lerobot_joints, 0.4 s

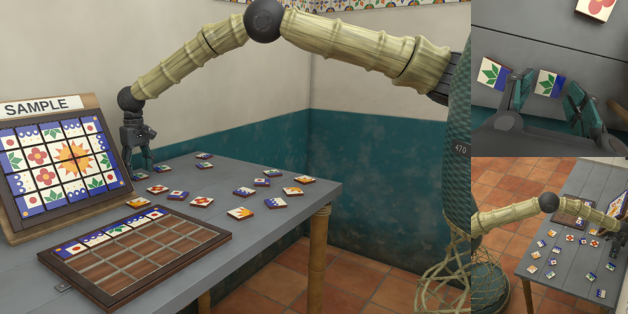R joints 112 13 -14 54 9 -58 27, 949 -508 34, 0 0 -100, 75 66 0, 64. Torso joints 621. Base. Camera 722 671 410, -8 -96 -28, -100 9 -1
{"j1.pos": 112.3, "j2.pos": 13.3, "j3.pos": -13.8, "j4.pos": 53.7, "j5.pos": 8.9, "j6.pos": -58.4, "j7.pos": 26.5, "grip.pos": 58, "t1.pos": 620.5, "forward.pos": 0.0, "left.pos": 0.0, "turn_left.pos": 0.0}

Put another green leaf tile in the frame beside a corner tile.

{"j1.pos": 111.5, "j2.pos": 13.4, "j3.pos": -13.6, "j4.pos": 53.5, "j5.pos": 9.0, "j6.pos": -57.8, "j7.pos": 26.5, "grip.pos": 58, "t1.pos": 620.5, "forward.pos": 0.0, "left.pos": 0.0, "turn_left.pos": 0.0}
